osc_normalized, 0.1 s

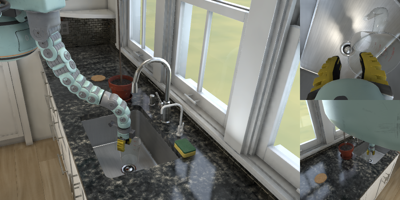R 569 92 144, 0 1 -100, 6 100 1, 46. Camera 1072 -987 1074, -28 83 -48, 94 34 4

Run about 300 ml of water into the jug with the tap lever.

[-0.012, 0.027, 0.082, 0.022, -0.010, -0.031, -0.01]
